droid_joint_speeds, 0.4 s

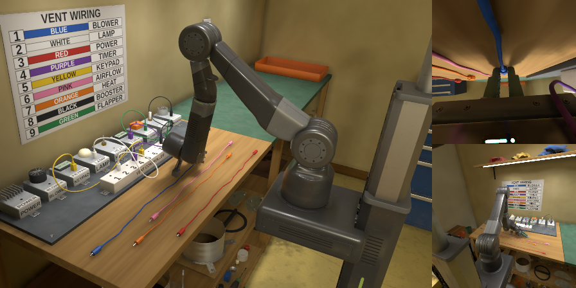R joints -4 64 106 -80 56 -12, 501 -161 17, 1 -82 -57, 100 1 0, 12. Torso joints 503. Base. Camera -54 988 695, 35 -83 -43, -90 -42 7

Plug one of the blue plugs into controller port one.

[-0.03, -0.20, 0.04, 0.16, -0.04, -0.15, 1.00, 0.000, 0.000, 0.000, 0.000]
